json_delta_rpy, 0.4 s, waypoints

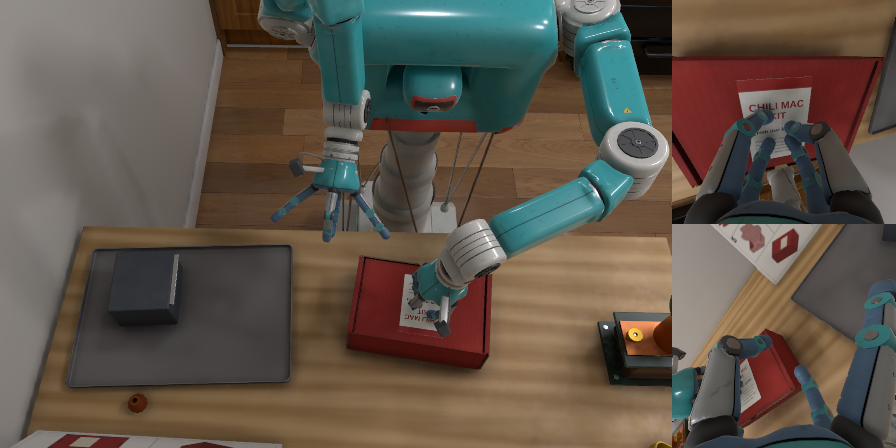R 418 -182 994, 78 -12 -61, -61 8 -79, 39, tips 0 -27 123, 96 0 108, 0 26 123, -96 0 108. L 506 -14 922, -5 -22 -97, 61 -78 15, 21, tips 0 10 123, 25 0 129, 0 -24 128, -10 0 123. Base. Camera 944 -151 1899, -51 -2 -86, -3 100 0

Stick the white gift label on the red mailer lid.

{"right": {"position": {"x": 0.0, "y": -0.1, "z": -0.3}, "thumb": {"thumb_x": 0.0, "thumb_y": -0.1, "thumb_z": 0.0}, "index": {"index_x": -0.7, "index_y": 0.0, "index_z": 0.5}, "middle": {"middle_x": 0.0, "middle_y": 0.1, "middle_z": 0.0}, "ring": {"ring_x": -0.1, "ring_y": 0.0, "ring_z": 0.3}}, "left": {"position": {"x": -2.4, "y": 0.9, "z": -15.6}, "rotation": {"roll": 0.1, "pitch": 0.3, "yaw": 0.0}, "grip": 0.06, "thumb": {"thumb_x": 0.0, "thumb_y": -0.4, "thumb_z": 0.3}, "index": {"index_x": -9.3, "index_y": 0.0, "index_z": -3.4}, "middle": {"middle_x": 0.0, "middle_y": 13.3, "middle_z": -4.9}, "ring": {"ring_x": 0.2, "ring_y": 0.0, "ring_z": -0.1}}, "base": {"forward": 0.2, "left": 0.0, "turn_left": 0.0}}
